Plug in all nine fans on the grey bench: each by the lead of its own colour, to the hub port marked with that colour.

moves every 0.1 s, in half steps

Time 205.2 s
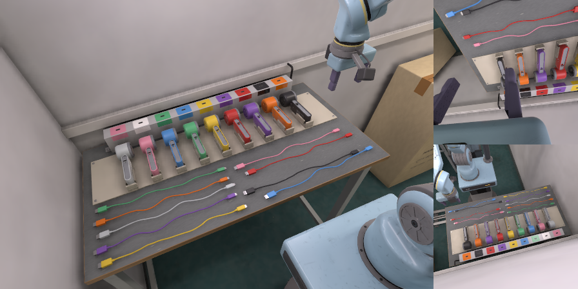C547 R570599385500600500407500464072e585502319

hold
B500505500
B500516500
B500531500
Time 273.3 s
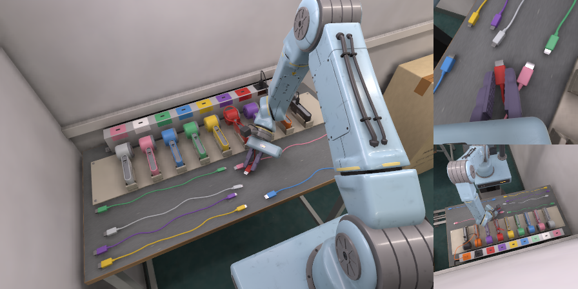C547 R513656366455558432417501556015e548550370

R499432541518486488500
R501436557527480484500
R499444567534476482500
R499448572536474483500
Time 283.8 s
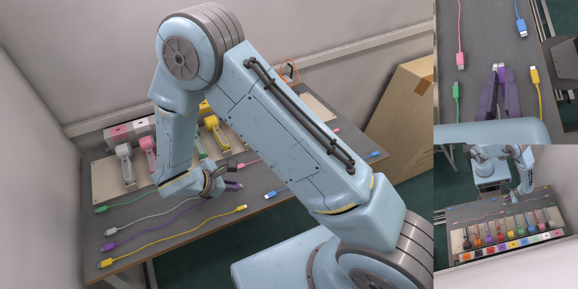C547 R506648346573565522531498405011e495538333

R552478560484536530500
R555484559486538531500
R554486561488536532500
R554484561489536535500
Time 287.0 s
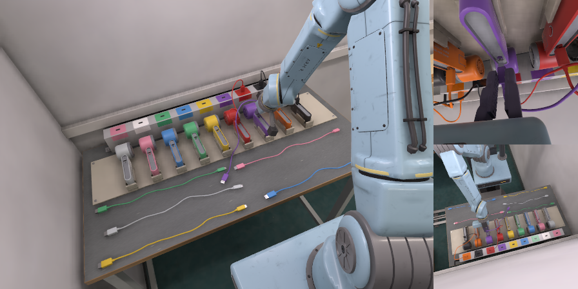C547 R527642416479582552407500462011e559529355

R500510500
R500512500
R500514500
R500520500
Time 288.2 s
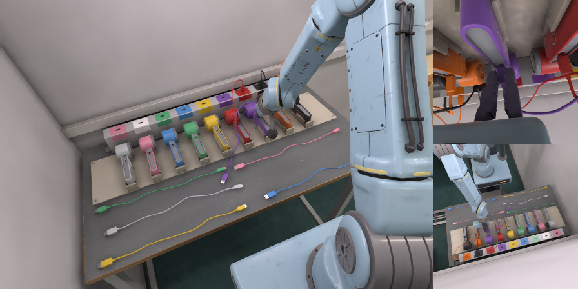C547 R527645416479582553407500462011e559531357

hold
hold
hold
R500502500
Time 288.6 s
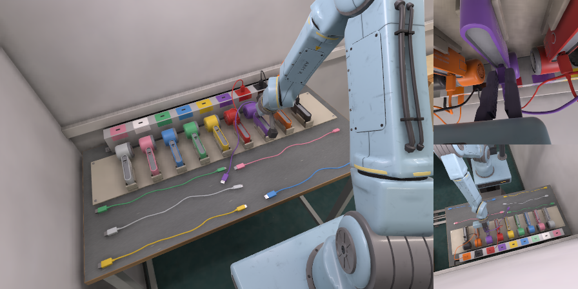C547 R527645416479583552407500462011e558531356

R500504500500500500510
hold
hold
R500502500
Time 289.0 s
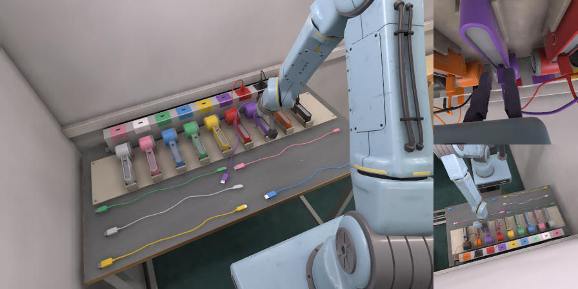C547 R527645416479583552407500462021e558531357

R501500498
R499488493
R498472486496502498500
R497450472487504499500
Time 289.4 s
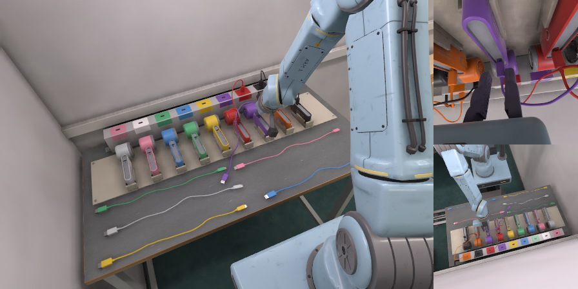C547 R527641413480584550407500463021e557528354

R495434463477504498500
R486444457466506498500
R472460455456510500500
R464470453451512502500
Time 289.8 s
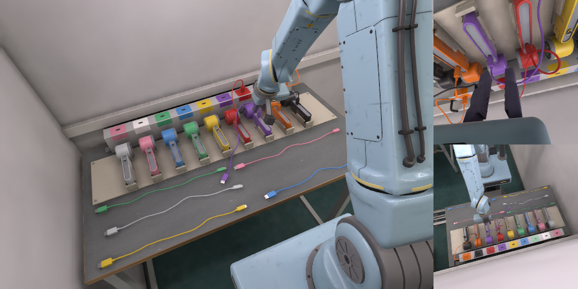C547 R522630404482595527405490471021e546518341

R465474451450510504500
R465482451450512504500
R465488451451514502503
R465492451453516501503
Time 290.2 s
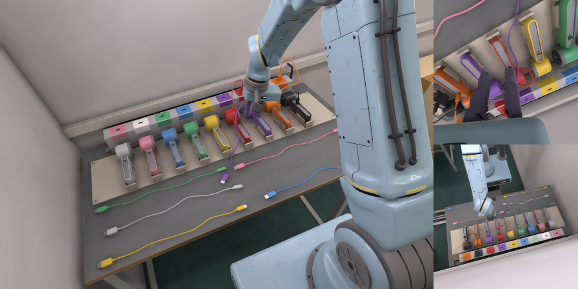C547 R515626393481598493403480486024e539518339

R466496454455518502500
R467502457456522500500
R468506459459526499500
R469508462461528498500
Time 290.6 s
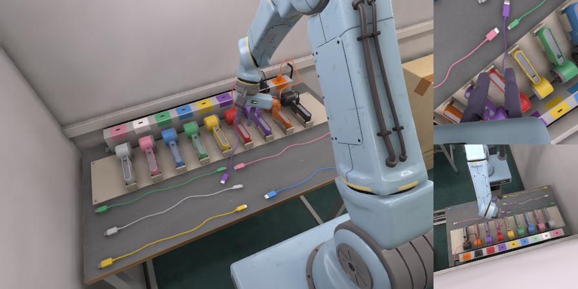C547 R508626383477591467403479511024e536522343

R471512463461530498500
R474514464463532499500
R476516465463534499500
R475518467464534502500
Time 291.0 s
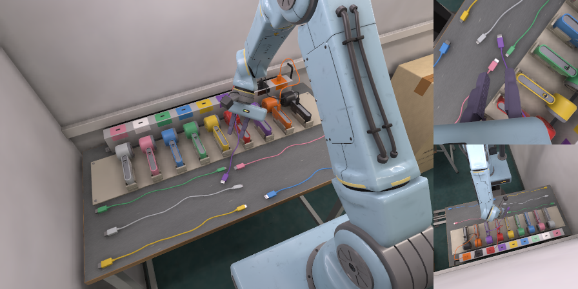C547 R502628376468582451408486537024e533527348

R474522469465536504500
R477530468467536505500
R479540469466536507500
R483556475472532509500
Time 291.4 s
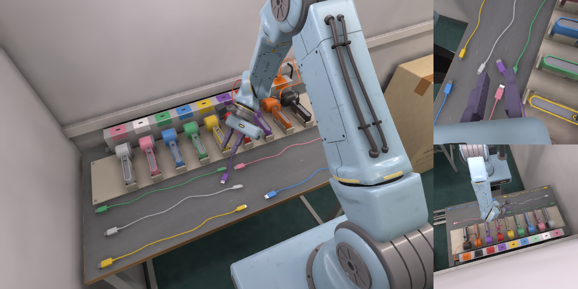C547 R497635369451566443422496563024e533533355

R487570479479526508500
R492562488487516505500
R496544494
R500522500
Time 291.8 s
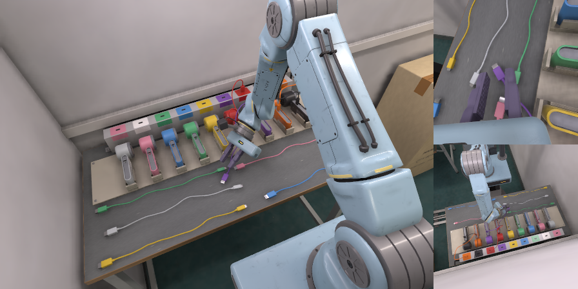C547 R495648366441557443431500572024e534544364

R500508500
hold
hold
R499500497508494492500
R498500495515488485500
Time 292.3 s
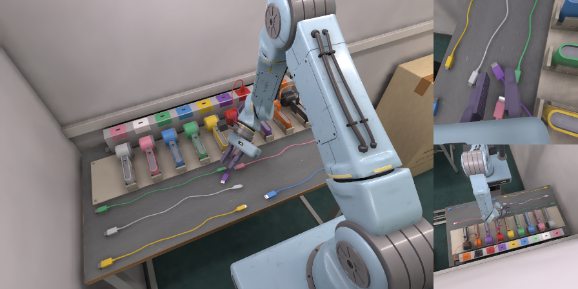C547 R495649366443560444430500571024e532544363

R495498491525482478500
R496500489532476473500
R495500487536474472500
R495500487538474473500
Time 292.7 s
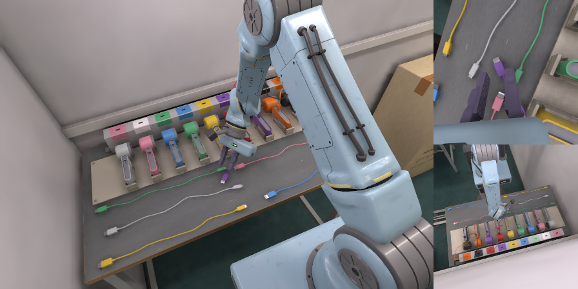C547 R494649364462578450420500560024e521535352

R495500487539474476500
R495504487538474478500
R498520490532478482500
R497536492525484487500
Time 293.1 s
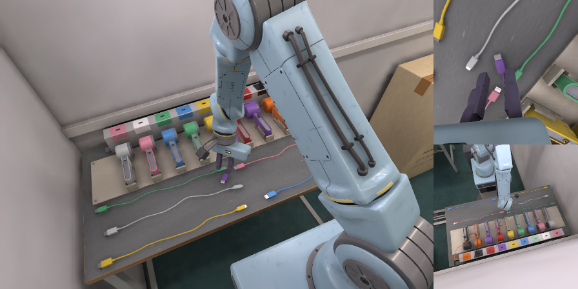C547 R493651361487595472409500542024e511530339

R497544497514492493500
R501540498
R502528501
R500516500497504501495
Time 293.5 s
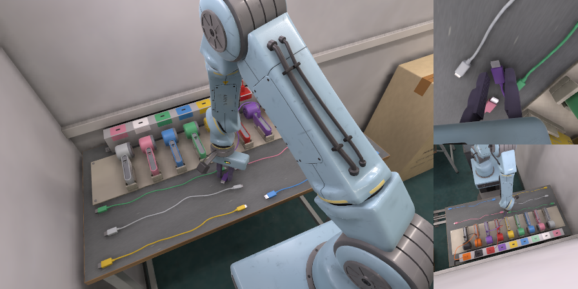C547 R493659361491597478408500539024e507534341

R501506503483516510500
R504500506466530518500
R507496510461538524500
R505496504462540527500
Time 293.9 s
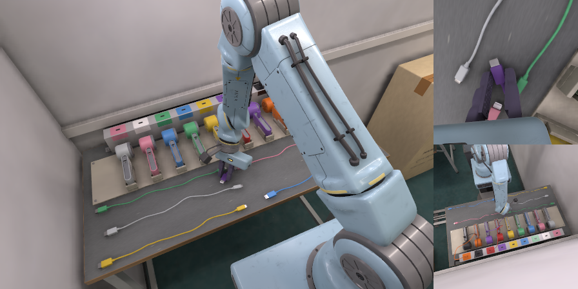C547 R493660362478591465415500553019e516539351

R506496505463540529500
R506496507464536532500
R504496506465522535500
R505498504470508533500
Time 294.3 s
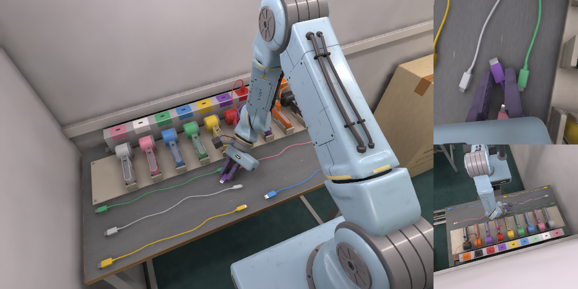C547 R494659363448571452433500574019e532547365

R504498502481502522500
R502498501
hold
hold
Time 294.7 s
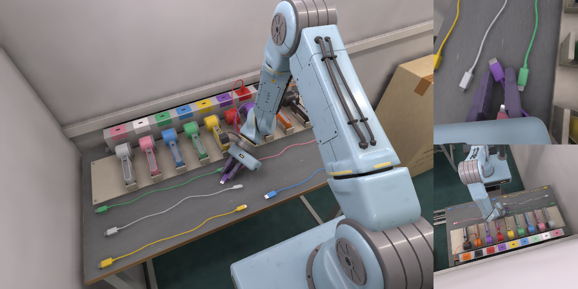C547 R495659363438557446434500575019e537551369

R499500502500500500506
R495502502
R492504499
R491506496
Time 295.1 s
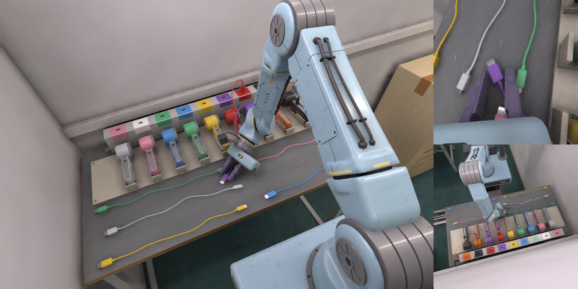C547 R494659363438557446434500575025e537552370

R495506496
R497504497500500500490
R497504497500500500490
R496504498500500500490
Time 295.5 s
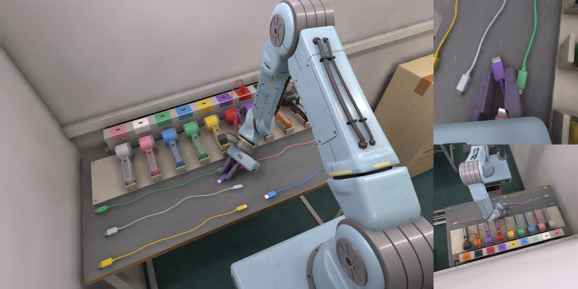C547 R494659363438557446434500575016e536552370

R498504499500500500491
R498504499501500498492
R498504499501500498492
R498504499502500501492
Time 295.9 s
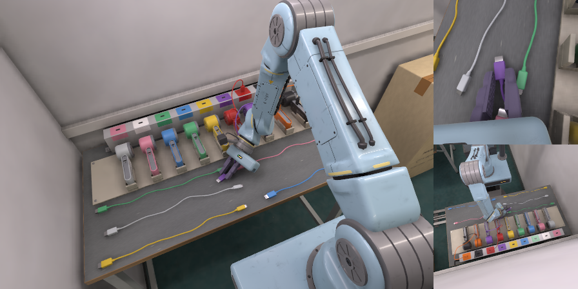C547 R494659363439557446434500575015e536552370

hold
hold
R498492499
R497478501501498498500
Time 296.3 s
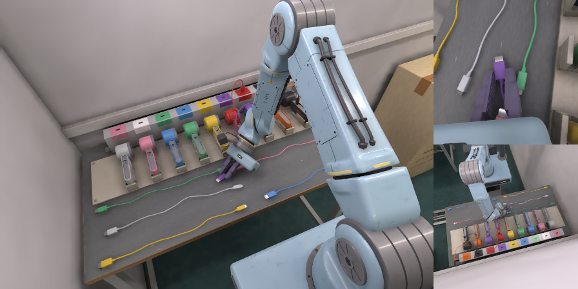C547 R493658363439557446434500575015e537551369

R499454508501496498500
R500436520503492497500
R502430540508482492500
R500430559511472490500
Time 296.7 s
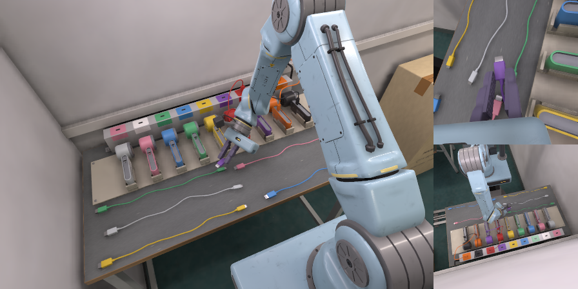C547 R494646367445561443428500570015e536542363

R499436572514466489500
R501440577516464488500
R502442580521462487500
R500448579523462488500
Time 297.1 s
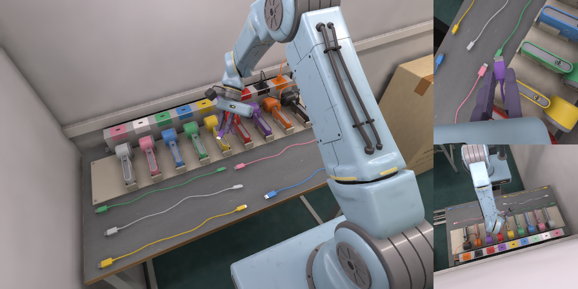C547 R494630386470575440410500544015e532539359

R500456579527464488500
R501464577534466489500
R501472571539466491500
R500480568541468492500
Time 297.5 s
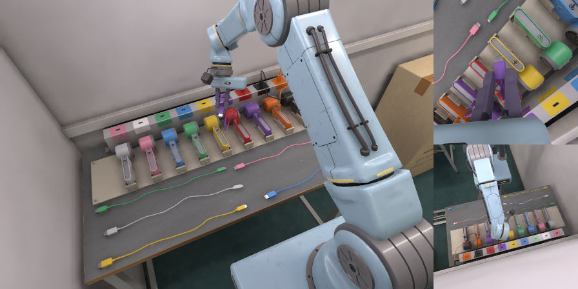C547 R494623401489588454403499522015e527540358

R501488566544470494500
R501492562546472494500
R501496557547474497500
R502502555548474500500
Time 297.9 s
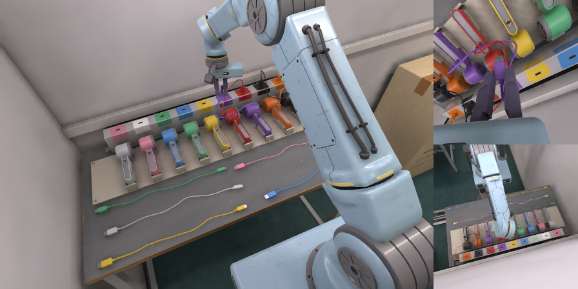C547 R495621415500599485400500501015e524537355

R502506554549474504500
R503506552550476507500
R503508552549478509500
R503508552548476510500
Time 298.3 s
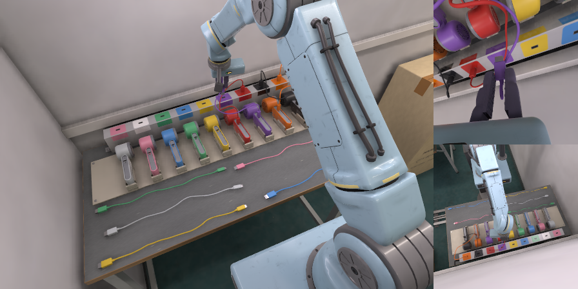C547 R495622429495597525402500479015e525532351

R504512550547476512500
R503518547546478514500
R503534538536484512500
R501548527526488510500
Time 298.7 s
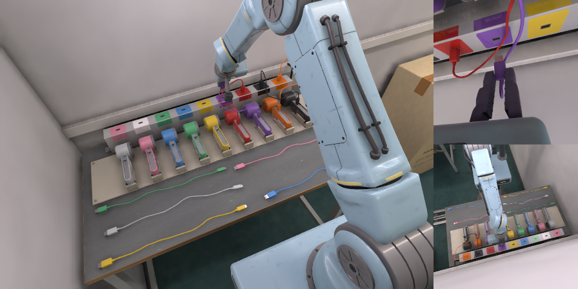C547 R496626437482586549406500466015e529532353

R501542513515494507500
R503526503
R501512498
R501506498
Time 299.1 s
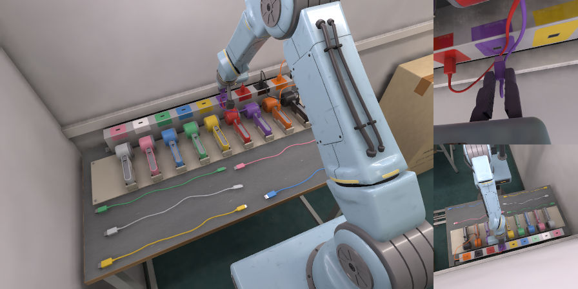C547 R496632439479582554407500463015e530536356

hold
hold
hold
R499508502501498498500
R501514503499498497500
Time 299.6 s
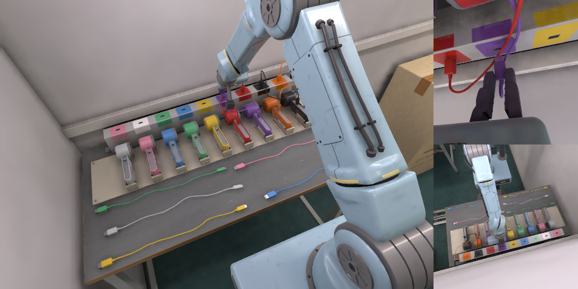C547 R496632439479582553407500463015e529536356

R501514503
R502510501
R500510500
R500514500
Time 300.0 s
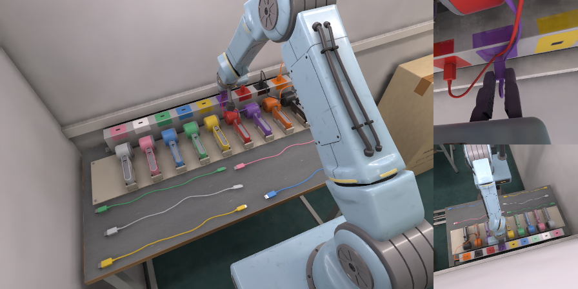C547 R496635439479582553407501462015e529537357

R502522501
R504530502
R504536500496502498500
R504542500493502497500
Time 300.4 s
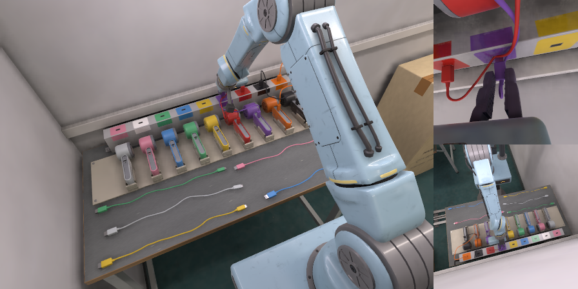C547 R495635440478581555407501462015e528538357

R504544500495500498500
R504538500498500499500
R506520501
R504508500491502496500
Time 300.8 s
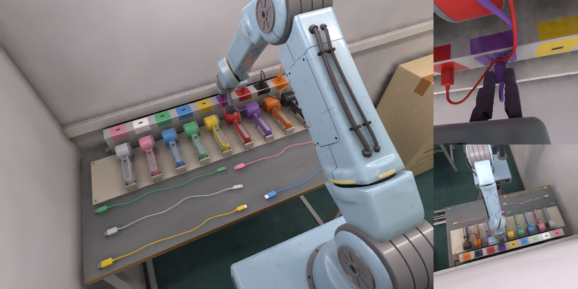C547 R495637440478580556408501462015e528538358

R504506500
R504504500
hold
hold
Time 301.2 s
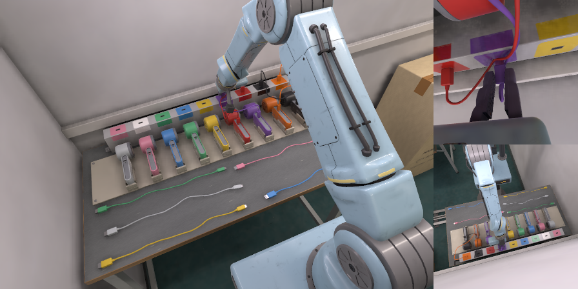C547 R495637440479582553407501462015e528539358

R505498498
R504492500
R504488500500500500500
R502488501
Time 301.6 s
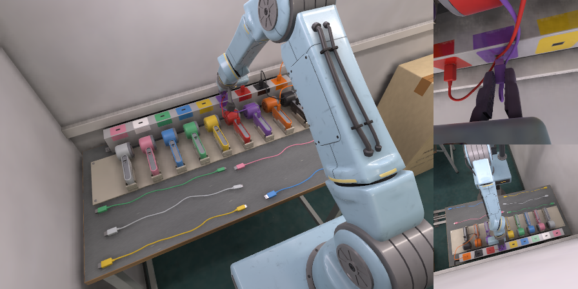C547 R496635440479582553407501462015e529537357

R500492500
hold
hold
hold
R499504497
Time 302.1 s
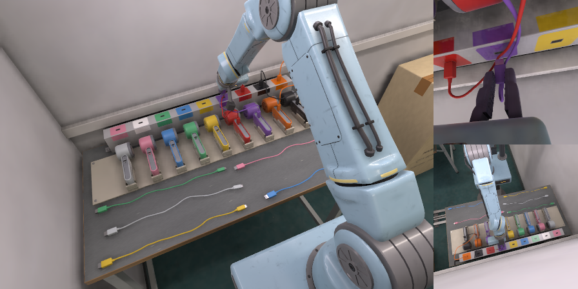C547 R496634440479582553407501462015e529537357

R500508496
R500510496
R501510498
R500510500
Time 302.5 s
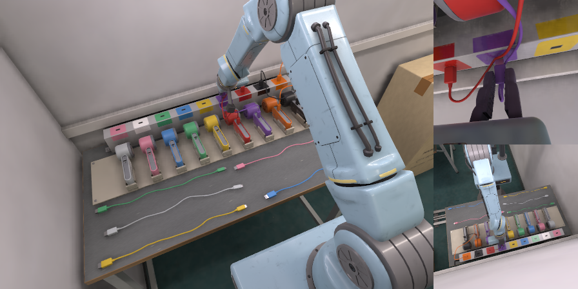C547 R496636439479582553407501462015e529537357

R502514501
R502522501
R502528501
R502534501496500500500
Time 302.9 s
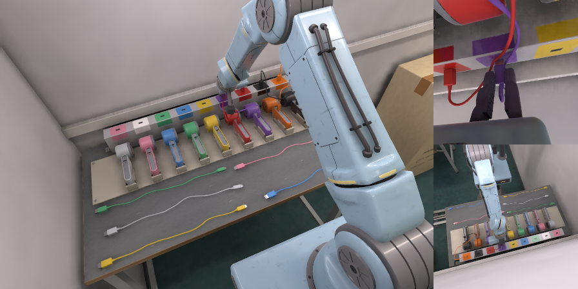C547 R496637439479581555407501462015e528538357

R501542503492500499500
R504544502496502500500
R504540502497502501500
R504528502
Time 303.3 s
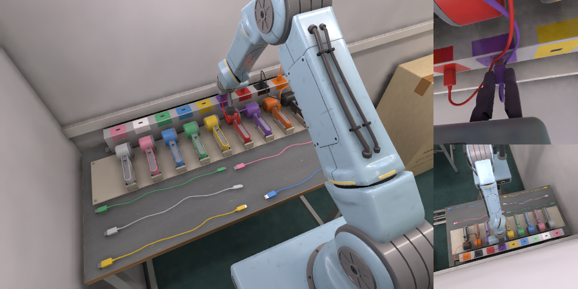C547 R496637439478580556407501462015e527538357

R504516502490500498500
R504512502
hold
hold
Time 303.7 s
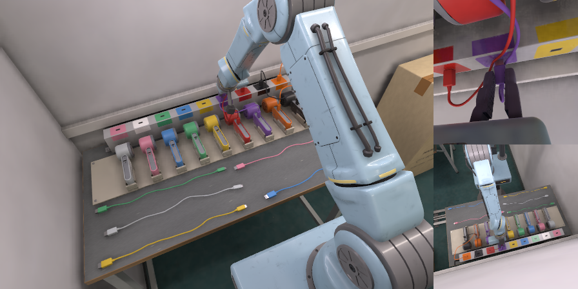C547 R496637439478581554408500462015e529538357

R504504502
R504496502
R502486501
R500480500501500503500
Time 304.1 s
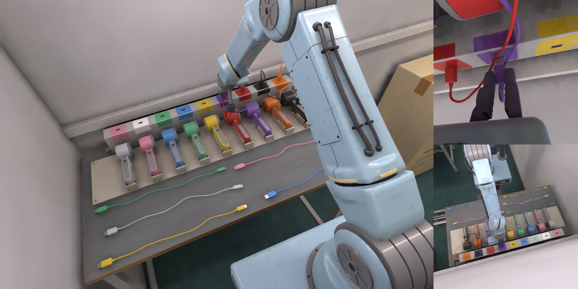C547 R496635439479582553407500462015e529537357

R500488500
hold
hold
hold
R498506505499500497500
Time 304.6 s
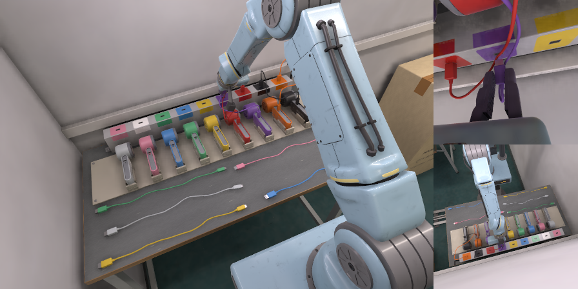C547 R496634439478582553407499462015e530536357

R496510509
R497510507
R499506502
R500504500
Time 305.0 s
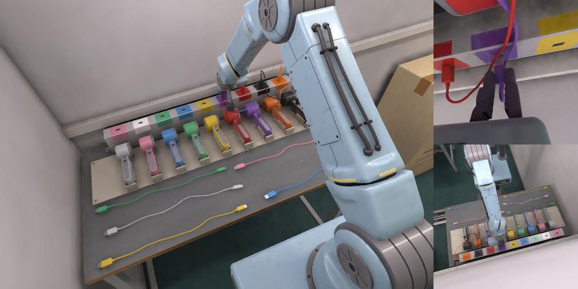C547 R495636440479582553407500462015e529538358

R500506500
R500508500
R500510500
R500516500
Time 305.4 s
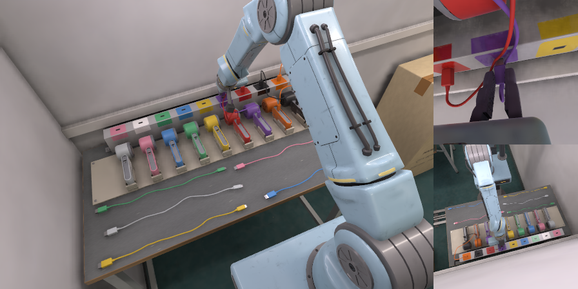C547 R495637440479582553407500462015e529539358

R500526500
R499534502495502498500
R499538502493502497500
R500536500500500500500
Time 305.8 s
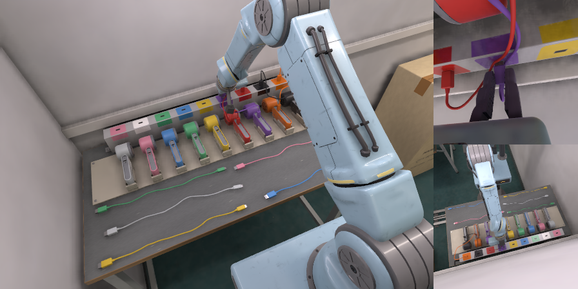C547 R495638440480582553407501463015e527540359

R500532500505500504500
R500520500497500501500
R500506500490500498500
R500502500
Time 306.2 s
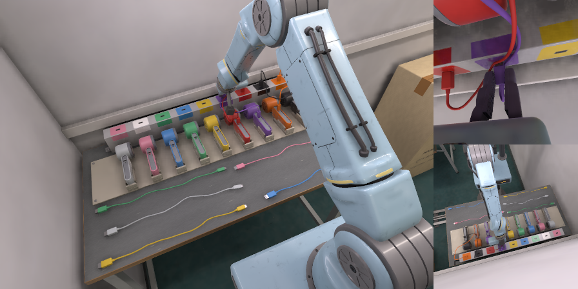C547 R495638440479581555407501463015e527540358

hold
hold
R500510500
R500518500496500498500
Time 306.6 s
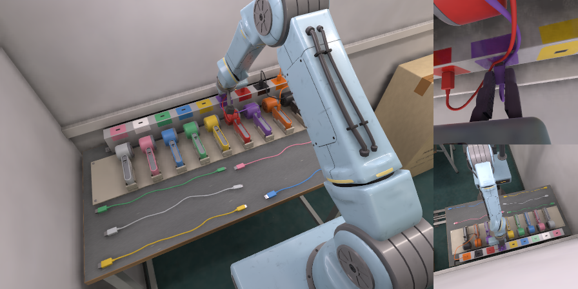C547 R495638440479581554407501463015e527540358

R500530500491500496500
R500540500488498497500
R500542500499498502500
R501542498511500505500
